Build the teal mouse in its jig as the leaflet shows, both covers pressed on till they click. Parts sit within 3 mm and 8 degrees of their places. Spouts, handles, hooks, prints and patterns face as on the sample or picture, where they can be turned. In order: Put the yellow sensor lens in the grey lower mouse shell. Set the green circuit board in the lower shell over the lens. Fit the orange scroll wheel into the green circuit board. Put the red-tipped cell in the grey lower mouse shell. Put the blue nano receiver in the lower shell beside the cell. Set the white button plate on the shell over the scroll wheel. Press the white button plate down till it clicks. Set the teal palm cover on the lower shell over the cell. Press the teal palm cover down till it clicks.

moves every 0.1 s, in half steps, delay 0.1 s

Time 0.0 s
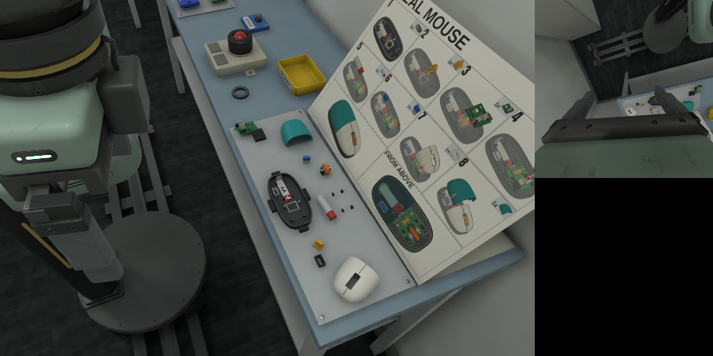C554 R473563289496600495483505598110e421492364

hold
R507506503
R516514509500498500500
R534528518499494504500
R554544529499488508484
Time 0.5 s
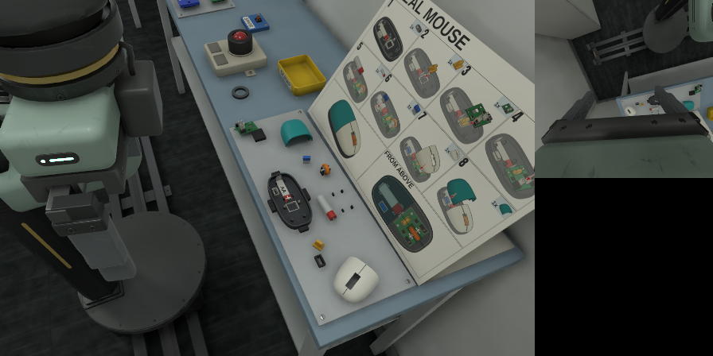C554 R477566291495600494481505598110e422492363

R569556537498482513500
R574562538496478515481
R576564540497476517500
R576566540495472517481
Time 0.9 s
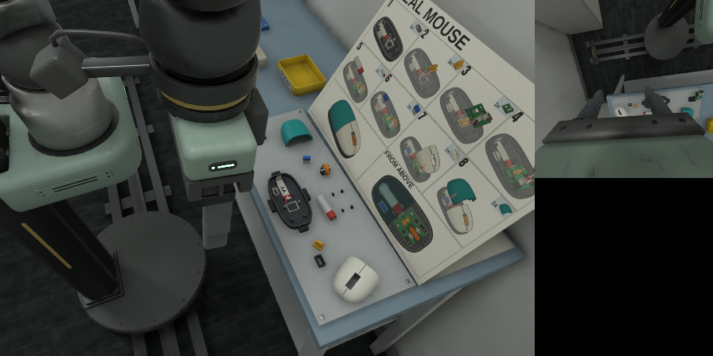C554 R493580300485598491465503594075e432495356

R574568540493470517500
R572572538491470518481
R569576535491470518500
R567580535491468518493
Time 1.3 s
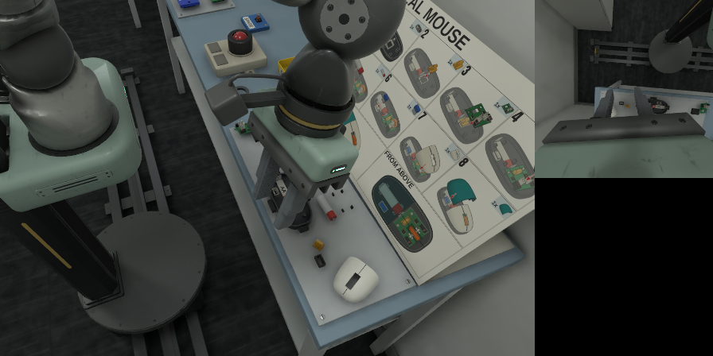C554 R509596308474595480444502583037e449502350

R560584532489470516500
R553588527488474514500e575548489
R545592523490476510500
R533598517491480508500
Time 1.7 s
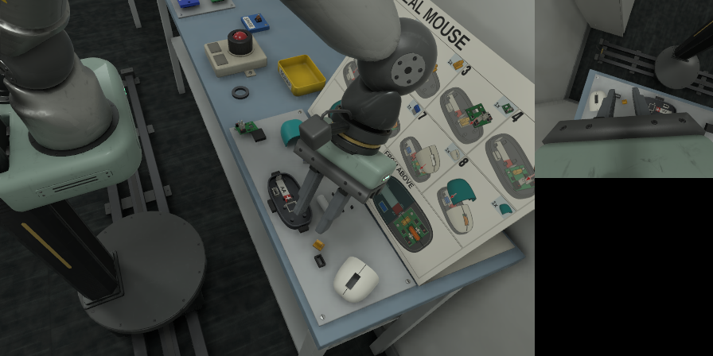C554 R522615314469589467428500569030e466513348

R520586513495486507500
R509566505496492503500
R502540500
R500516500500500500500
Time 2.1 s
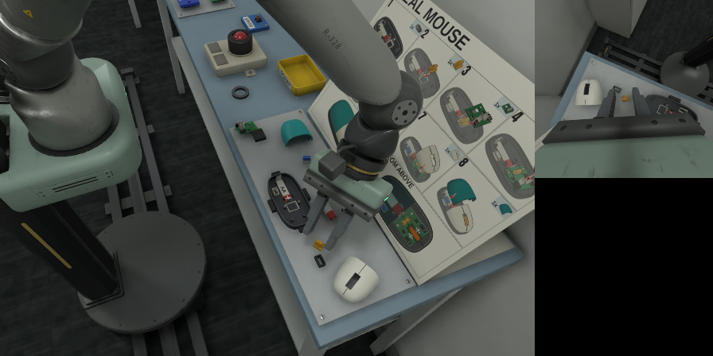C554 R524631315469587462423500564030e475520348

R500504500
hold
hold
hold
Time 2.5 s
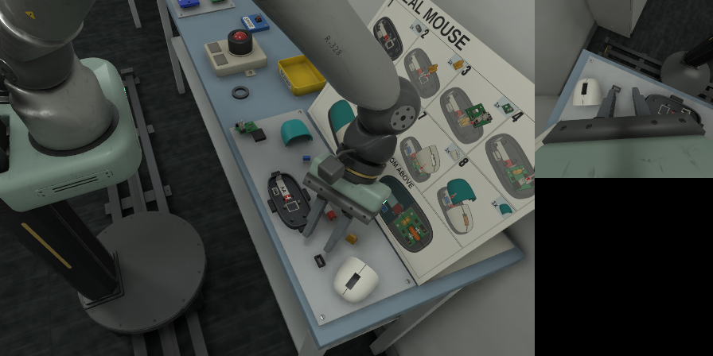C554 R524631315469587462423500564030e475521348

hold
R502488502
R505478503500500500526
R516478507
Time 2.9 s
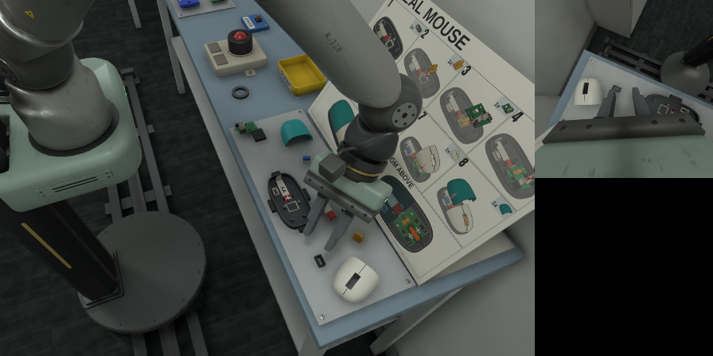C554 R525628316469587462423500564050e474520348

R524482510500500500538
R517490507
R507498503
hold
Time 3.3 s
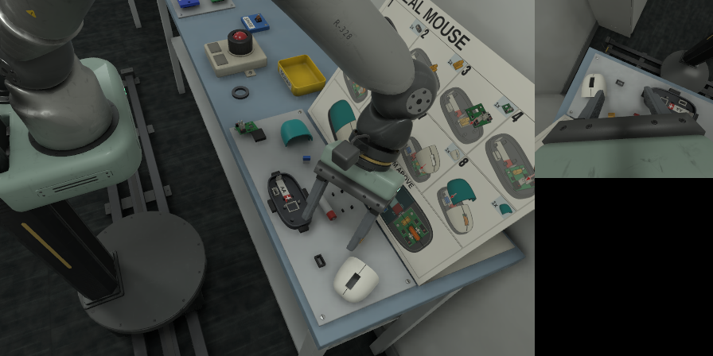C554 R528626317469587462423500564072e475520349

hold
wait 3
R509502503502500500500
R523504504504502497489
R539508505509508492500
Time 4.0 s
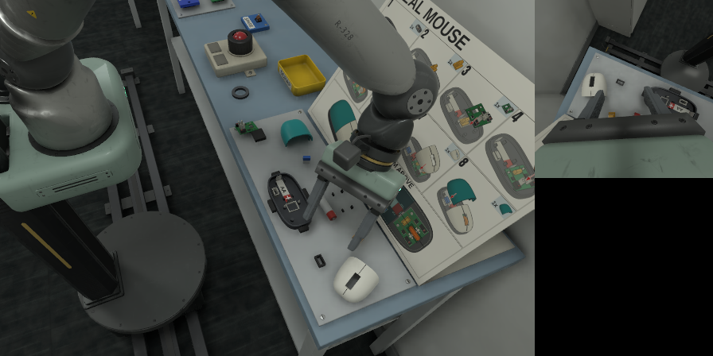C554 R530627317469588463423500564072e477522348

R550512508512510488466
R546516506510508490500
R536516506509506492500
R519516505
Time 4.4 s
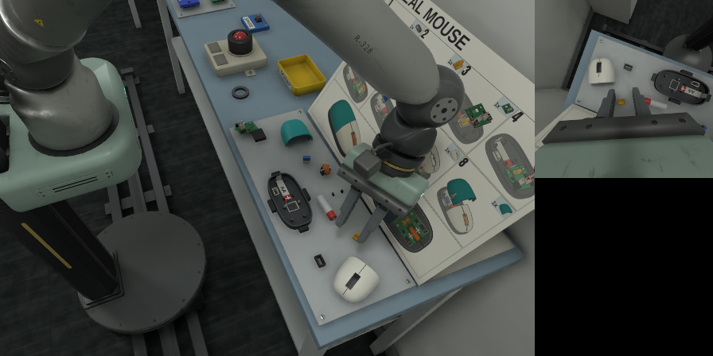C554 R540629319473592472428500569030e480527346

R506514501
R502510500
R500508498
hold
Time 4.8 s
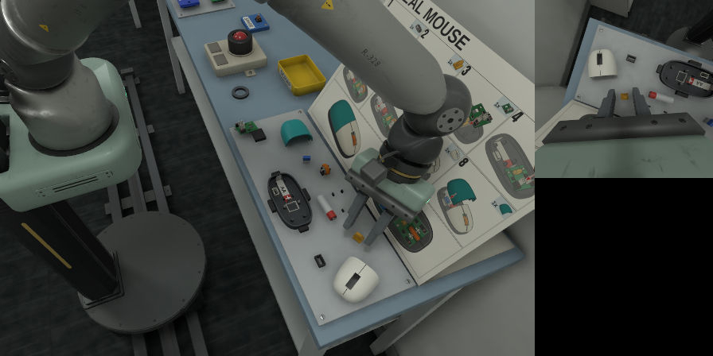C554 R541632319474593473428500569030e481528345

hold
hold
R500508500500498500500
R500518500500496500488e503508491
